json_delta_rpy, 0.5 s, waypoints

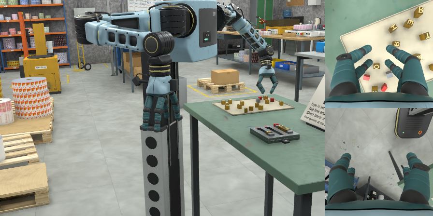R 150 -480 1071, 0 0 -100, 0 100 0, 112, tips 19 -66 131, 19 66 131, -19 66 131, -19 -66 131. L 229 583 947, 16 -41 -90, -93 -36 0, 29, tips 19 23 131, 19 -22 131, -19 -22 131, -19 22 131. Base. Camera 627 -1361 1369, -46 85 -25, 88 46 -4

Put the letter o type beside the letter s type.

{"right": {"position": {"x": 0.1, "y": 0.1, "z": 0.0}, "rotation": {"roll": 0.0, "pitch": 0.1, "yaw": 0.0}, "thumb": {"thumb_x": 0.0, "thumb_y": 0.1, "thumb_z": 0.0}, "index": {"index_x": 0.0, "index_y": -0.1, "index_z": 0.0}, "middle": {"middle_x": 0.0, "middle_y": -0.1, "middle_z": 0.0}, "ring": {"ring_x": 0.0, "ring_y": 0.1, "ring_z": 0.0}}, "left": {"position": {"x": -5.0, "y": 25.9, "z": -6.7}, "rotation": {"roll": 0.8, "pitch": 0.1, "yaw": -0.8}, "index": {"index_x": 0.0, "index_y": -0.1, "index_z": -0.1}, "ring": {"ring_x": 0.0, "ring_y": 0.3, "ring_z": 0.1}}, "base": {"forward": -0.1, "left": -0.1, "turn_left": 0.0}}
